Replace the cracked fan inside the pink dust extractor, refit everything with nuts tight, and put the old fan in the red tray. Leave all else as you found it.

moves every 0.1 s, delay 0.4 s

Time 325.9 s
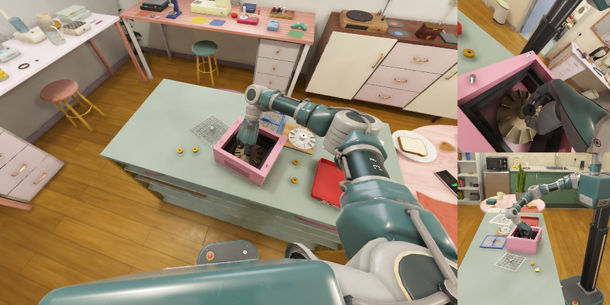C558 R522647350500600500472500404022t514524624i524561626m506561625r490540561l479540555e573577314 E495558

R500498499501475500500t502510498i498493498r499501498l500501498
R500498499501480500500
R500498499500489499500
R501499500500484499500t498509498i499491497m501498499r500502499
R501499500501475500500
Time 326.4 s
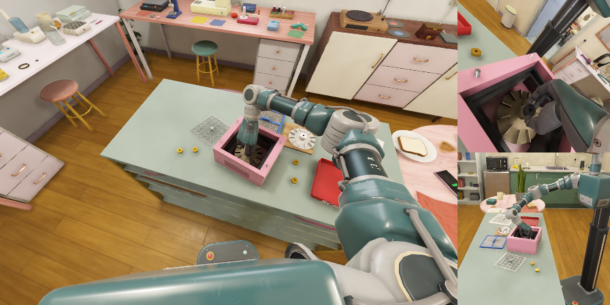C558 R522647350499600500485500401021t516524624i524561626m506560625r490541558l478541552e571577315 E495558

R500499500501480500500
Rt496508498m500499499
R501498500500498499500
R501497500
R501497500
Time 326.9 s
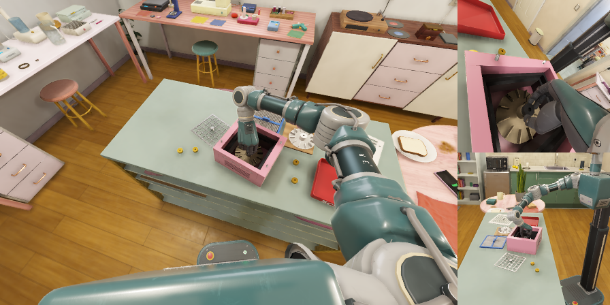C558 R523647350499600500522500403021t518525624i524564626m506559625r490543556l478542551e566576318 E495558

R500497499
R500497499
hold
R499500500t502504500i499497499r500500501l500500501
Rt502502500i500498500m500497499
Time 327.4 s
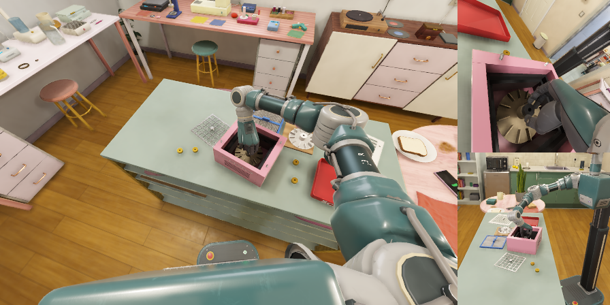C558 R523646350500600500524500403021t515526624i524563626m506561625r490543556l478542551e565576318 E495558

Rt502503500
Rl501500500
Rl500500499
Rt501499500i500502500m500501499r500499501l501499501
Rt501493501i500510501m500508500r500498504l501498503
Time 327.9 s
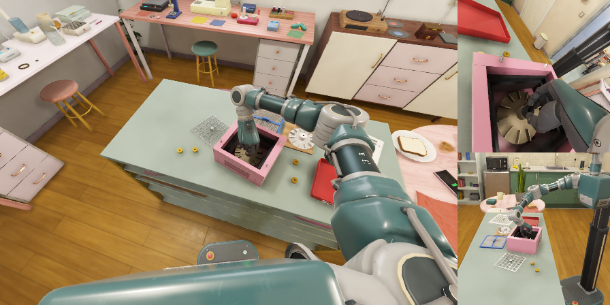C558 R523645351500600500524500403013t514531623i524558625m506560625r490543557l478542552e565576318 E495558

Rt501489501i501515500m500512500r500498508l500499504
Rt500489501i500515500m500511501l500499503
Ri500508500
Ri499502500r500500502l500500502
Rl500500502
hold
Rl500500502
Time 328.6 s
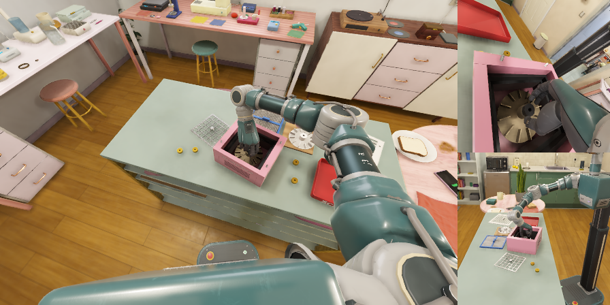C558 R523646350500600500524500403038t515520624i524574625m507573625r490540565l478539556e565576318 E495558

hold
Rl501500501
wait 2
R499496499e500495501
R499493499
R499493499500505500500
R499496498500511500500
R499498498500521500500
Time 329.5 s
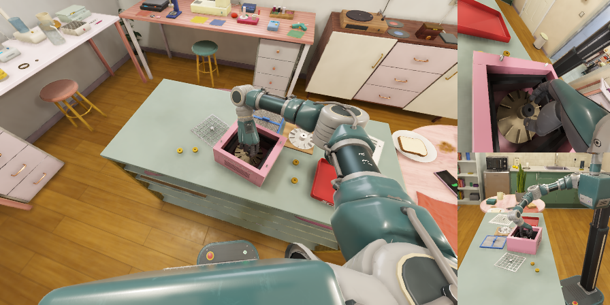C558 R523646350500600500524500403039t515519624i523574625m507574625r490540566l479539559e565575318 E495558

R499498499500528500500
R499498499500529500500
R499499499500525500500e514501493
R499499499500515501500
hold
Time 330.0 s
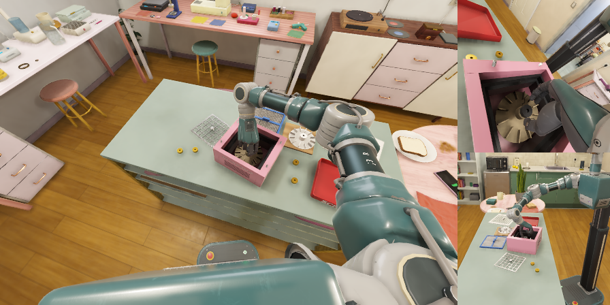C558 R522643350500600500502500400039t515519624i523574625m506574625r490540566l479539559e570575316 E495558

R499499499500501500500
hold
hold
R500503499
R500507498
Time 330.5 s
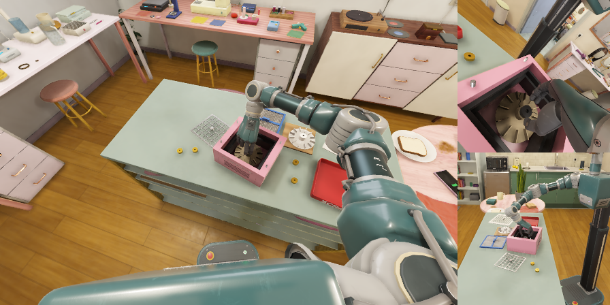C558 R522643350500600500472500404039t515519624i523574625m506574625r490540566l479539559e574576315 E495558

R500508498
R500507499
R499505499
R499503498
hold
hold
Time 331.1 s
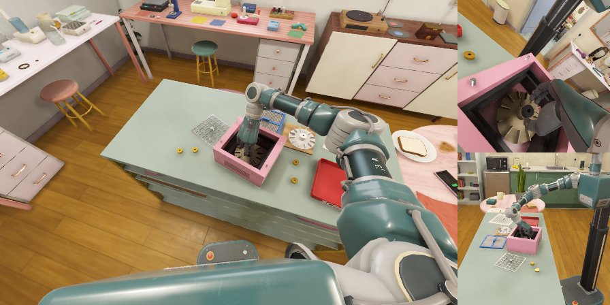C558 R523646350500600500472500404039t515519624i523574625m506574625r490540566l479539559e573577314 E495558

R499499499t500503500i500498500m500497500
Rt500505500i500496500m500495500
Rm500495500
Rt500504500i500496500m500495500
Rt500499500i500496500m500495500
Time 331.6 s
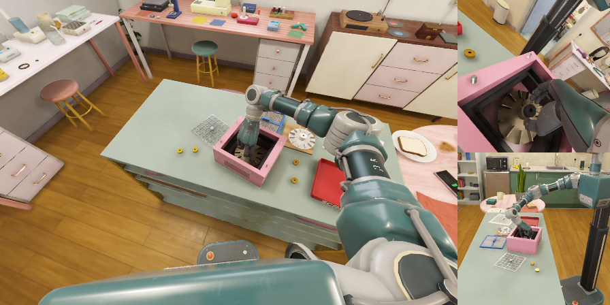C558 R523647350500600500472500404038t515520624i523573625m506573625r490540566l479539559e573578314 E495558

Ri500496500m500495500
Ri500496500m500495500
Ri500496500m500495500
Ri500496500m500494500
Ri500496500m500500499
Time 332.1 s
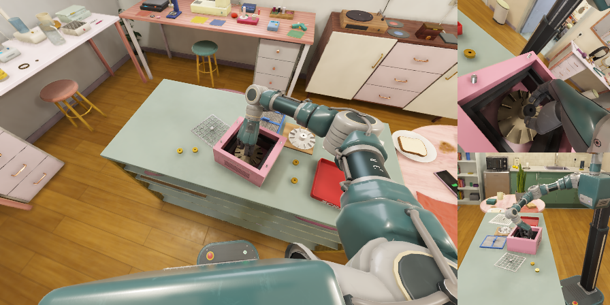C558 R523647350500600500472500404029t515523624i523567625m506565625r490540566l479539559e573578314 E495558

Ri500496500
Rt500502500i501500500m500497499
Rt500506499i500498499m500494499r500500499
Rt501511498i499496498m499493498r500500497l500500497
hold
Rt501508499i499497499r500500497
Rt501506499r500500497l501501498
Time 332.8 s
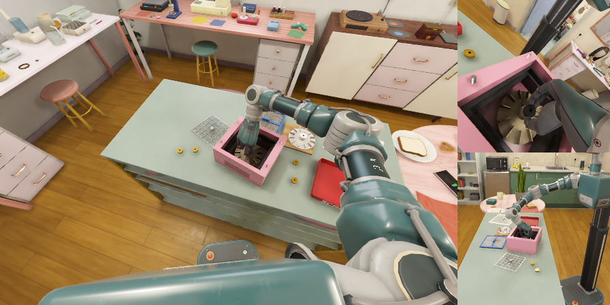C558 R523647350500600500472500404024t515523624i524562625m507561626r490540566l479539559e573578314 E495558

Rl501501498
Rr500500497l500500498
Rt500507499l500500498
hold
R499499499500498500500r500501499l500501499
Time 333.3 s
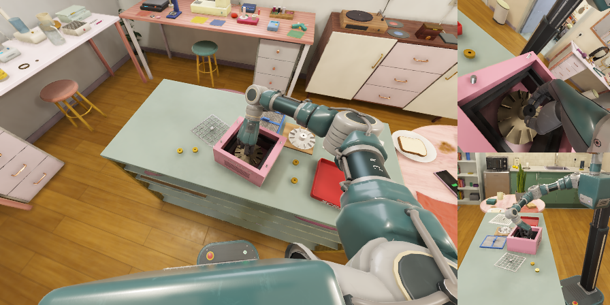C558 R523647350500600500472500404023t515523624i523562625m506561626r490540561l479540555e573578314 E495558

R499499499501486500500
R500498499501475500500
R500498499500480500500t500506499i500498500r499501499
R500499500500490499500t499506499i500496499
R501499500500484499500t499507498l500500499
R501500499500475500500t499507498i499494498r500501498e487494507
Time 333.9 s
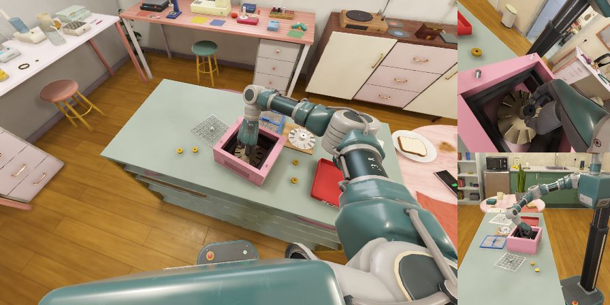C558 R523647350499600500491500400022t515524624i523562625m506560625r490541558l479541553e570577316 E495558

R500500499500481500500m501495498
R501499500501492499500r500501499l500501499
R501498500t496507499r500501499
R502497500
R502497500
